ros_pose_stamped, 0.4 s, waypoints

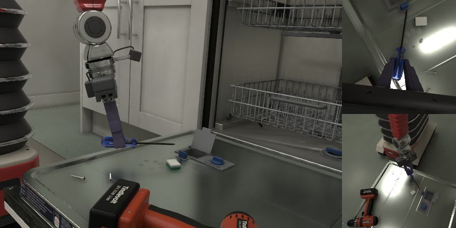R 482 257 288, 14 20 -97, 81 -59 -1, 25. Camera 1094 -206 550, -67 70 -24, 71 70 6
pose: {position: {x: 0.4821, y: 0.2570, z: 0.2879}, orientation: {x: -0.885, y: -0.449, z: -0.109, w: 0.058}}
gripper: {position: 0.0255}

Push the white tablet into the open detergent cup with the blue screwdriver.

pose: {position: {x: 0.4883, y: 0.2663, z: 0.3037}, orientation: {x: -0.942, y: -0.321, z: -0.089, w: 0.036}}
gripper: {position: 0.0000}
